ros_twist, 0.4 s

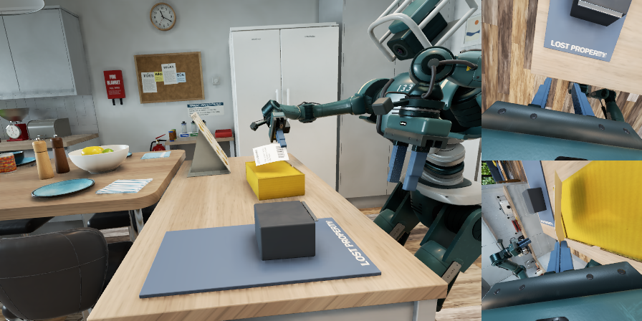R 475 -51 152, -5 82 -57, 5 -56 -82, 0. L 334 400 153, 17 0 -98, 0 -100 0, 40. Base. Camera 657 887 328, -3 -97 -23, -100 5 -6

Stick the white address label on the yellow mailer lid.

right_twist: {linear: {x: -0.005, y: -0.118, z: -0.099}, angular: {x: -0.22, y: -0.02, z: 0.04}}
right_gripper: {position: 0.000}
left_twist: {linear: {x: 0.000, y: 0.000, z: 0.000}, angular: {x: 0.00, y: 0.00, z: 0.00}}
left_gripper: {position: 0.040}
cmd_vel: {linear: {x: 0.000, y: 0.000}, angular: {z: 0.000}}
